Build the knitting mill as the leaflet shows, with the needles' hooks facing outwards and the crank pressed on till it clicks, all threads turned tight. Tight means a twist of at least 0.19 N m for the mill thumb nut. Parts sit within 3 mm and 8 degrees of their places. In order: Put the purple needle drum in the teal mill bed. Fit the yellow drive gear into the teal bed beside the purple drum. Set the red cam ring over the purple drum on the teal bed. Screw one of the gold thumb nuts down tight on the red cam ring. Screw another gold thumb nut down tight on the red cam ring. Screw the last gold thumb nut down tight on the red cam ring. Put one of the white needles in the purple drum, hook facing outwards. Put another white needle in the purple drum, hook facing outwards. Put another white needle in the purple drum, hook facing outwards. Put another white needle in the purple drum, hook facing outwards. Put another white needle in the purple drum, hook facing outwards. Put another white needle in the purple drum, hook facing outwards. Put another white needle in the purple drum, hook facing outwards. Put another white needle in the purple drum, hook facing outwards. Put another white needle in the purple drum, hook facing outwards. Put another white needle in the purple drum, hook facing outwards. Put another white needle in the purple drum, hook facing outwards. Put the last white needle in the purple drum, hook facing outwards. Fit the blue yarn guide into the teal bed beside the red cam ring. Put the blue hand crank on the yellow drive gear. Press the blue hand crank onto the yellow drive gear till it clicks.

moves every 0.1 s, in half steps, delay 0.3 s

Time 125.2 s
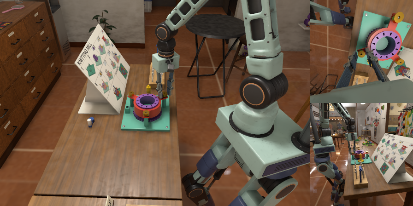C539 R510650458501600500413501450032e561518423

R500500500500582500500
R500500502500598500500
R500500502500610500500
R500500502500614498500
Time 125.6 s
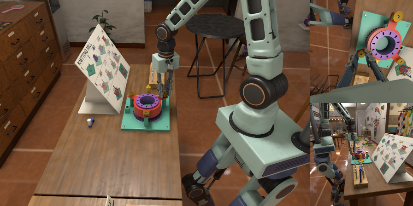C539 R510650458501600500407501463023e561518423

R502500502500616498500
R502498502500616498500
R502498502500618498500
R502498502500614498500
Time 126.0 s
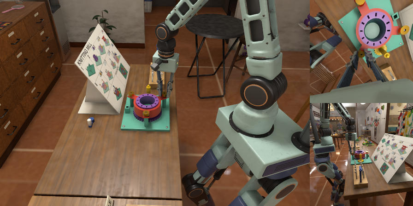C539 R510650457500600500408500540023e558518421

R502498502500614498500
R502498502500614498500
R502498502500614498500
R502498502502616498500e495502490
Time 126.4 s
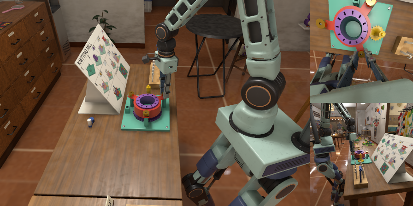C539 R509650458500600500471501596023e556518418

R502498502502616498500
R502498502502616500500
R502498502502614500500
R502498502500616500500
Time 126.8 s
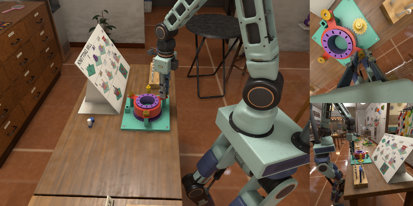C539 R509650458501600499553500585023e554519416

R502498502500616500500
R502498502502616498500
R502498502502616498500
R502498502502616500500
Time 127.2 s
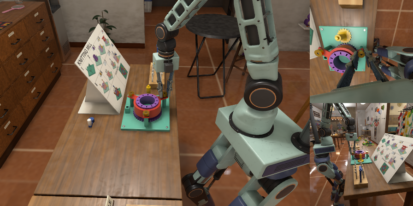C539 R510650458500600499599500515023e552519413

R502498502500614500500
R500498502500604500500
R500498502502592500500
R500498502502570500500
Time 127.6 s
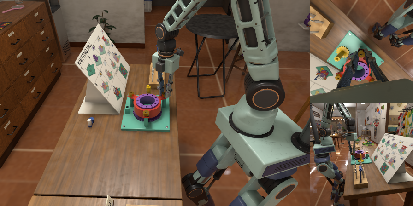C539 R510650457500600500576500435023e549520409

R500498502500548500500
R500498502500526500500
hold
hold
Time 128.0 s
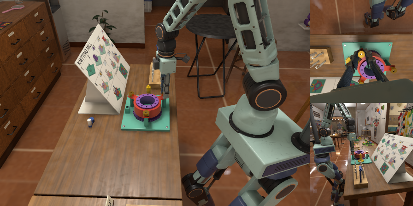C539 R510651457500600499519499402023e547520406

R500498502502482498510
R500498502502462498509
R500498502500438500500
R502500500498418500500
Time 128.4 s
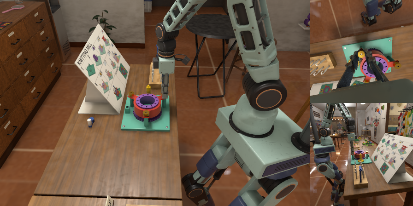C539 R510651457500600499507499400023e546521405

R500500500498402500500
R500500498500392500500
R500500498500386500500
R500500500498384500500
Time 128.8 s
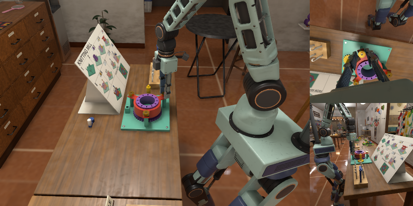C539 R510650458501600500548500412032e548520408

R500500500498386500500
R500500500500384500500
R500500500500386500500
R500502500500384500500
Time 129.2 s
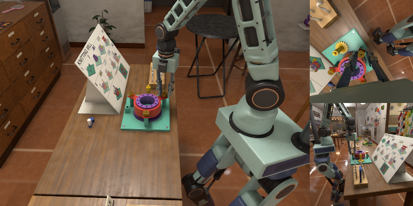C539 R510650458500600500597499476032e551519411

R500502500498384500500
R500500498498386500500
R500498500500386500500
R500500500500384500500
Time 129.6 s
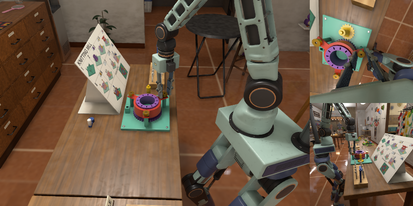C539 R510650458500600500581500558032e553519414

R500500500500386500500
R500500500498386500500
R500500500498386500500
R500500500500386500500
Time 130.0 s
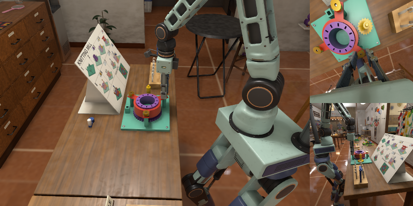C539 R510650458501600500509500600032e555519417

R500500500500384502500
R500500498500384502500
R500500500500384500500
R500500500500386500500
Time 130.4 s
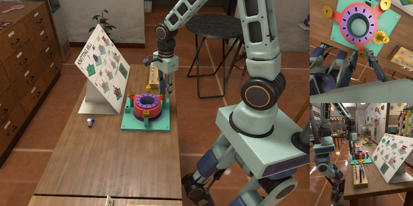C539 R510650458501600500430501572032e557519419

R500500500498396500500
R500500500498410500500
R500500500500430500500
R500500500500454502468
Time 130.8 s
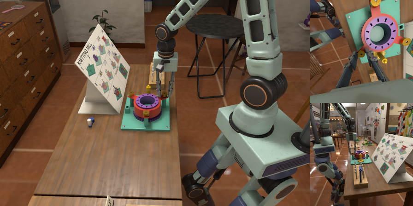C539 R510650458501600500400501494032e560519422

R500500500500494500500
R500500500500528500500
R500500500500558500500
R500500500500582500500
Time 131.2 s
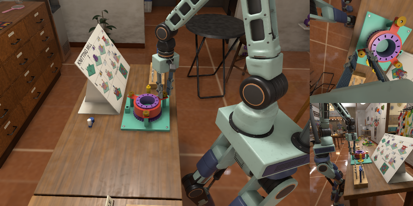C539 R510650458501600500417500444032e561519423

R500500500500598498500
R500500500502610498500
R502500500502616498500
R502500500500616500500
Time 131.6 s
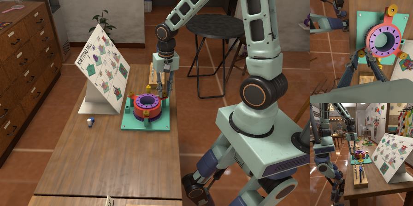C539 R510650458500600500402500479024e560519422

R502500500500616500500e494500496
R502500500500614498500
R502500500500616498500
R502500500500616498500
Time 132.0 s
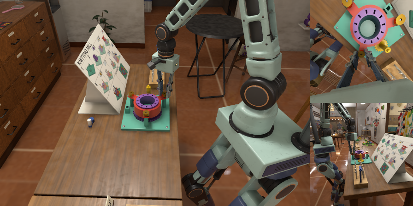C539 R510650457500600500419500559024e558519419

R502500500500616498500
R502500500500614498500
R502500500500614498500
R502500500500614500500
